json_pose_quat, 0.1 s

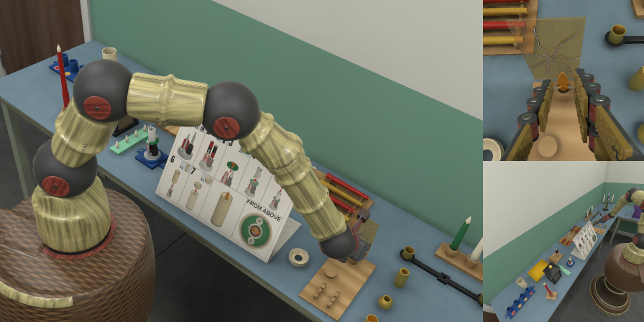R 387 -628 100, 68 -19 -71, -28 -96 0, 26. Base. Camera -626 -565 1183, 73 21 -66, 35 -93 9
{"arm": {"position": [0.387, -0.628, 0.100], "rotation": [0.053, 0.915, -0.129, 0.378], "gripper": 0.026}, "base": [0.000, 0.000, 0.000]}

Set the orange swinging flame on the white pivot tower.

{"arm": {"position": [0.394, -0.630, 0.086], "rotation": [0.054, 0.915, -0.129, 0.378]}}
